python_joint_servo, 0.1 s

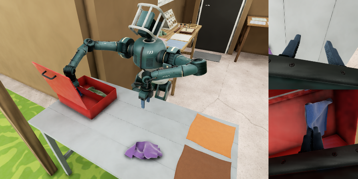R joints 108 38 -125 66 102 -80 24, 575 -363 93, 0 -21 -98, -2 -98 21, 3. L joints 117 47 -116 111 105 -78 -31, 425 201 123, 0 -1 -100, -100 -1 0, 60. Torso joints 358. Base. Camera 1111 579 833, -66 -45 -60, -55 84 -2
right.servo_j([1.893, 0.664, -2.175, 1.154, 1.778, -1.400, 0.422])
right.gripper.move(0.003)
left.servo_j([2.036, 0.827, -2.023, 1.941, 1.835, -1.361, -0.543])
left.gripper.move(0.060)
torso.move(0.358)
base.move(0.000, 0.000, 0.000)

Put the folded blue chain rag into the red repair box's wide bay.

right.servo_j([1.883, 0.640, -2.183, 1.154, 1.764, -1.401, 0.447])
right.gripper.move(0.000)
left.servo_j([2.035, 0.827, -2.023, 1.940, 1.835, -1.361, -0.545])
